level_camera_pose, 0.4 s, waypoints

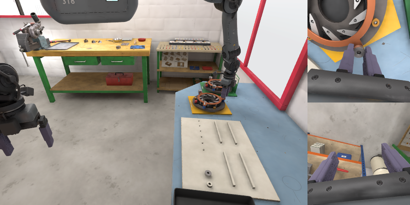R -362 354 352, 0 100 0, 95 0 30, 94. L 457 532 965, 0 100 0, 71 0 71, 23. Base. Camera 613, -1 52 86, 100 1 0
R410588338500600500595500530094 L614633491500600500571500571023 B500500500

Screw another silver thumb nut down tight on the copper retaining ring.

L614633491500600500600500497000
